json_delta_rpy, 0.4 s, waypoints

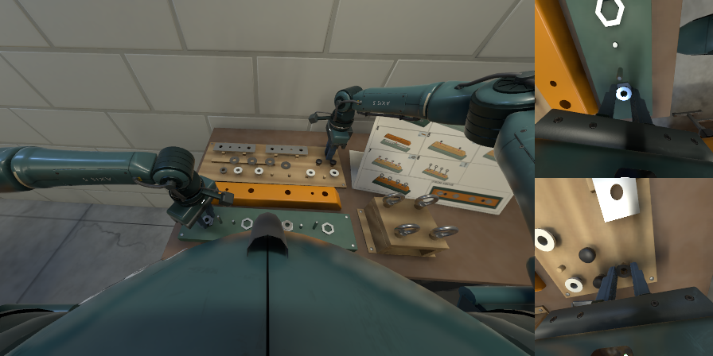R 585 -228 866, 0 0 -100, 100 -7 0, 25. L 315 165 882, 0 0 -100, -90 43 0, 25. Base. Head 0 52. Camera 104 0 1332, 62 0 -79, 0 -100 0

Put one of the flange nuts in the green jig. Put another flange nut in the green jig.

{"right": {"position": {"x": -24.9, "y": 5.3, "z": 39.6}, "rotation": {"roll": 0.0, "pitch": -0.1, "yaw": -2.6}, "grip": 0.14}, "left": {"position": {"x": 0.0, "y": 0.0, "z": -1.0}, "grip": 0.36}, "base": {"forward": 0.2, "left": 0.0, "turn_left": 0.0}, "head": {"pan": 0.1, "tilt": 0.0}}
